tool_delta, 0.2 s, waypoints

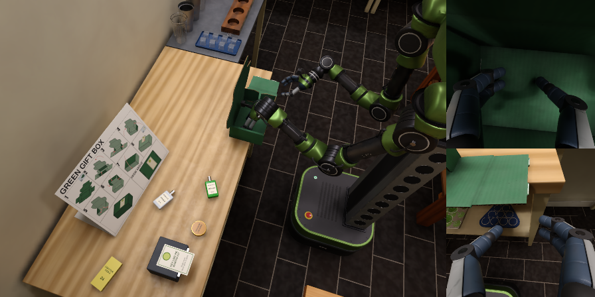R 359 1251 1146, -77 61 15, 18 0 98, 60, tips 0 -39 145, 12 38 146, -12 38 146. L 144 1207 883, -35 93 6, 30 5 95, 49, tips 0 34 145, 12 -33 147, -12 -33 146. Base. Camera 2089, 2 85 52, 100 -3 0

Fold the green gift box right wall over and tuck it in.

R512502514500500500501t500499500i500500500m500500500 L493500515501498500512t500509501i500500500m500495502 B500500500
